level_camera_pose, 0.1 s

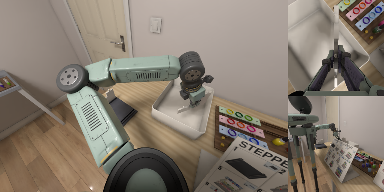R 247 372 305, 43 89 16, 34 0 -94, 8. Base. Camera 1348, 0 73 69, 100 0 0
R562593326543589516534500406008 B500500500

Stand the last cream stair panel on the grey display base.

R547593326541589520544500410000
